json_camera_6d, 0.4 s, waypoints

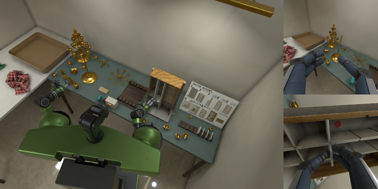R 113 49 1543, 69 -65 33, -2 -47 -88, 1, tips 0 -9 145, 12 9 147, -12 9 146. L -580 -92 1290, -14 -58 80, 99 -7 13, 34, tips 0 26 145, 12 -25 147, -12 -25 146. Base. Camera 2276, 6 -56 -83
{"right": {"position": [0.113, 0.049, 1.543], "rotation": [-0.726, -0.598, 0.341, -0.023, -0.474, -0.880], "gripper": 0.001, "thumb": [0.000, -0.009, 0.145], "index": [0.012, 0.009, 0.147], "middle": [-0.012, 0.009, 0.146]}, "left": {"position": [-0.580, -0.092, 1.290], "rotation": [0.021, -0.809, -0.587, 0.990, -0.066, 0.127], "gripper": 0.034, "thumb": [0.000, 0.026, 0.145], "index": [0.012, -0.025, 0.147], "middle": [-0.012, -0.025, 0.146]}, "base": [0.000, 0.000, 0.000]}

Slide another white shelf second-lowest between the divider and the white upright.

{"right": {"position": [0.109, 0.055, 1.539], "rotation": [-0.731, -0.594, 0.336, -0.021, -0.472, -0.881], "gripper": 0.008, "thumb": [0.000, -0.013, 0.144], "index": [0.012, 0.012, 0.146], "middle": [-0.012, 0.013, 0.146]}, "left": {"position": [-0.580, -0.092, 1.291], "rotation": [0.031, -0.814, -0.580, 0.990, -0.054, 0.129], "gripper": 0.034, "thumb": [0.000, 0.026, 0.145], "index": [0.012, -0.025, 0.147], "middle": [-0.012, -0.025, 0.146]}, "base": [0.000, 0.000, 0.000]}
